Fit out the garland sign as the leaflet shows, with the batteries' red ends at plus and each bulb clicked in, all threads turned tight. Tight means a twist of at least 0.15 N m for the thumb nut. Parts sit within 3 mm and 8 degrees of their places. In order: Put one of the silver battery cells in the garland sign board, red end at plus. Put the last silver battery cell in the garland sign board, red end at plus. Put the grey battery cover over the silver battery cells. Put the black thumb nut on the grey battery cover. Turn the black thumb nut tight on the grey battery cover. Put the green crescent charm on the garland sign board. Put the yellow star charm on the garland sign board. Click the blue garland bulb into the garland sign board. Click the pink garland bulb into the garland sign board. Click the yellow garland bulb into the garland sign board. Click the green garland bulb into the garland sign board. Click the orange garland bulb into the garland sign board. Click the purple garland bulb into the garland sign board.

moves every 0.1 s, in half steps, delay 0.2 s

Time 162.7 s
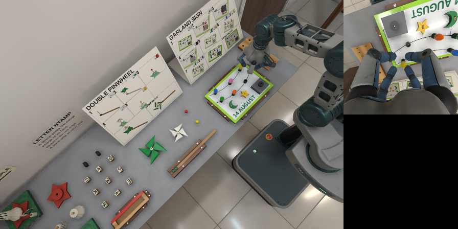C570 R571732401500600500404500529038t500471657i528500657m500528657r471500657e609640345

R570500595
R570506595
R565524588
R557544577
R535558550
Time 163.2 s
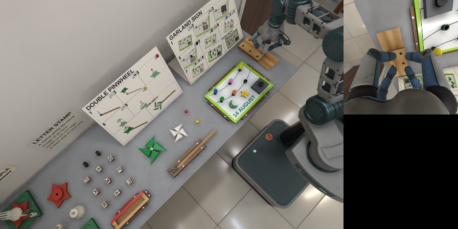C570 R590734426500600499404500529038t500471657i528500657m500528657r471500657e613646362

R514562521
R503552504
R500536500
R498518499
hold
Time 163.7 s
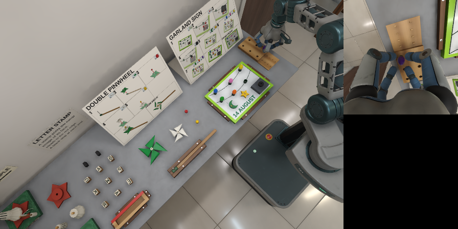C570 R595748433500600500404500529038t500471657i528500657m500528657r471500657e614652370

hold
R501500498
hold
R499500497
hold
hold
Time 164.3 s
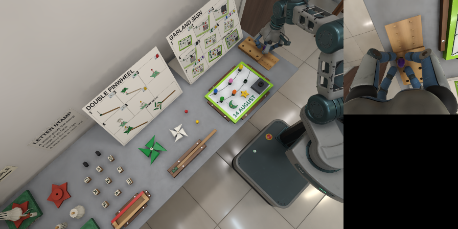C570 R595749433500600500404500529038t500471657i528500657m500528657r471500657e614652370

hold
Rt500505500i494500500m500495500r505500500
Rt500511500i488500500m500489500r511500500
Rt500511500i488500500m500489500r511500500
Rt500510500i493500500m500490500r511500500
Rt500506498i490500496m500491496r510500496
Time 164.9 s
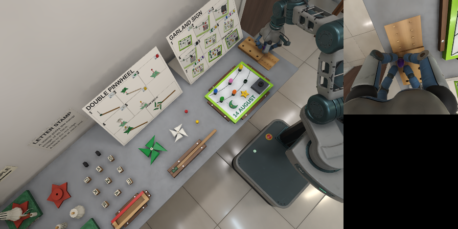C570 R595749432500600500404500529020t500481657i519500658m500520657r480500657e614652370

Rt500513492i478500486m500479487r521500487
Rt500518488i471500480m500472481r528500481
Rt500514492i477500486m500478487r522500486
R498496499m500478486r522500486
R500486500t500514492i477500486m500477486r523500486
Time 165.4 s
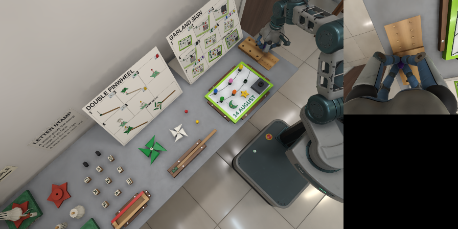C570 R595749432500600500404500529014t500484656i516500656m500517656r483500657e614652370

R499472497i476500485r524500485
R493460487m500476485
R483456473t500515491i475500484m500475484r525500484e504478471
R463468445
R448482419t500516491i474500483m500474483r526500483
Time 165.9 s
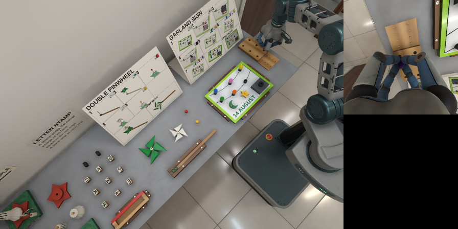C570 R593741430500600501404500529014t500484656i516500656m500517656r483500656e614649366

R436492406i473500483r527500483
R437496404t500518489i470500480m500471480r529500480
R441500406t500519489i469500479m500470479r531500479
R441502406
R442502409
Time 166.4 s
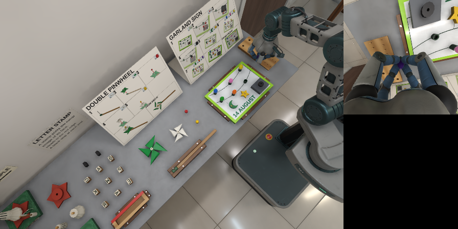C570 R577739406500600501404500529013t500484656i515500656m500516656r483500656e609641349

R446504418e489492460
R458506438
R474508459
R488506480
R497502494
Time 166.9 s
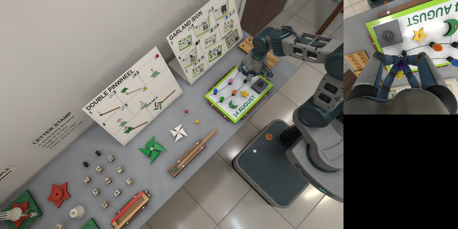C570 R565740386500600501404500529013t500484656i515500656m500516656r483500656e606639339

hold
hold
R498506499
R498510499
R498514499
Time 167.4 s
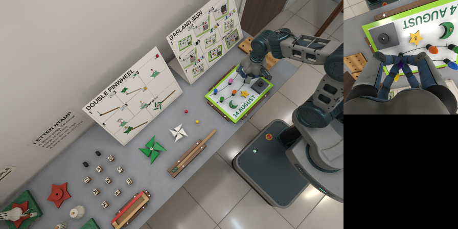C570 R565741385500600500404500529013t500484656i515500656m500516656r483500656e606639339

R500518500
R500520500
R500522500
R500520500
R500516500
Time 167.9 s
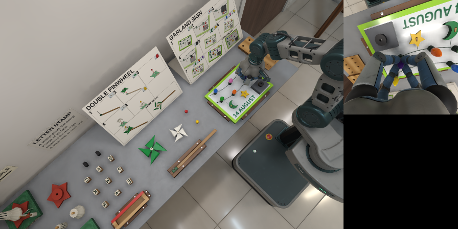C570 R564746385500600500404500529013t500484656i515500656m500516656r483500656e604640341

R500520500
R500522500
hold
R500520500
R500512500
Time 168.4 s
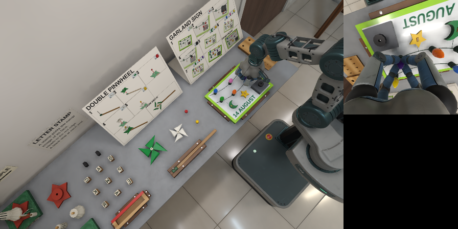C570 R564746385500600501404499529013t500484656i515500656m500516656r483500656e603640341

R500504500
R498500499
R498496499
R500494500
hold
hold
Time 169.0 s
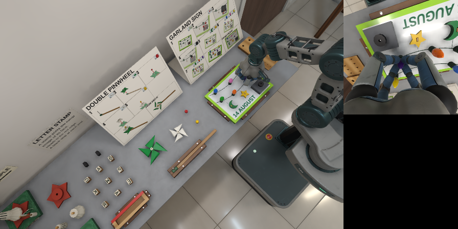C570 R564746385500600500404500529013t500484656i515500656m500516656r483500656e604640341

R500498500t500510495i483500491m500484491r516500491
R500500500t500499500i499500500m500499500r499500500
Rt500498500i502500500m500502500r498500500
Rt500496500i504500500m500504500r496500500
R500488500t500490500i512500500m500511500r490500500
R500470500t500486501i515500500m500513501r488500501
R501444498t500490501i511500500m500510501
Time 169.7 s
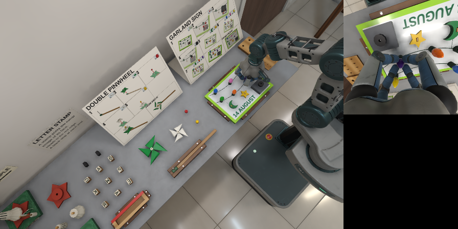C570 R564744385500600500404500529030t500475656i524500657m500524657r476500657e604639340

R501424498t500496501i505500500
R505404494
R513396484
R534414461
R552444444e565498441
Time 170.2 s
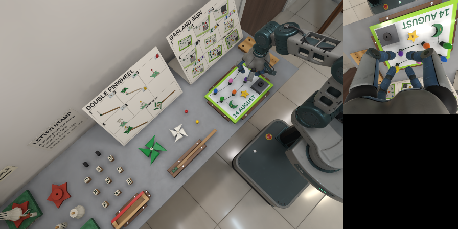C570 R566723384500600501404499529044t500469657i531500657m500531657r469500657e611637331

R553472446
R541490460
R518498478
hold
hold
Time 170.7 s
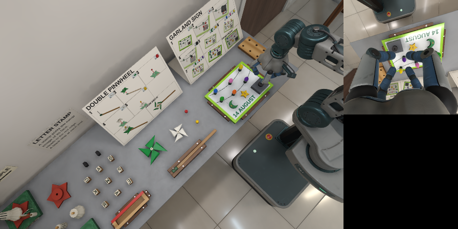C570 R577715373500600501404499529044t500469657i531500657m500531657r468500658e624637319

hold
hold
hold
hold
hold
